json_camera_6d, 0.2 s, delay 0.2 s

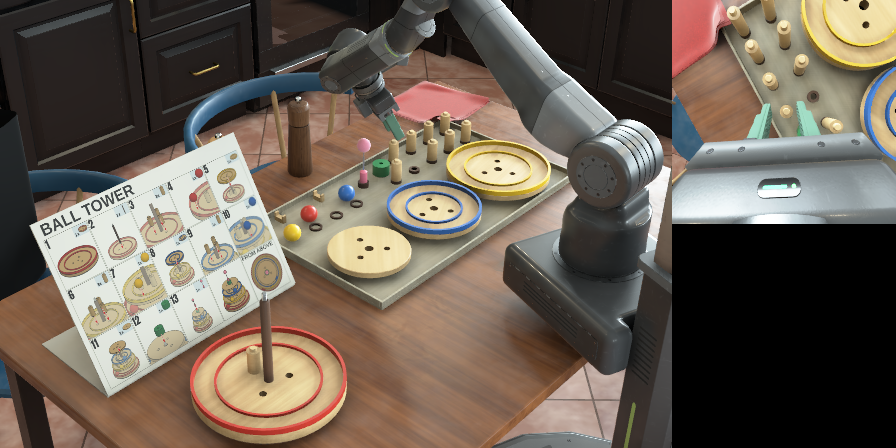R 125 -205 2261, 43 65 63, 39 50 -77, 36. Base. Camera 1152, -1 -84 -55
{"arm": {"position": [0.125, -0.205, 2.261], "rotation": [0.817, -0.576, 0.035, 0.386, 0.501, -0.775], "gripper": 0.036}, "base": [0.000, 0.000, 0.000]}

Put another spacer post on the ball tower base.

{"arm": {"position": [0.125, -0.185, 2.271], "rotation": [0.817, -0.576, 0.035, 0.386, 0.501, -0.775], "gripper": 0.036}, "base": [0.000, 0.000, 0.000]}
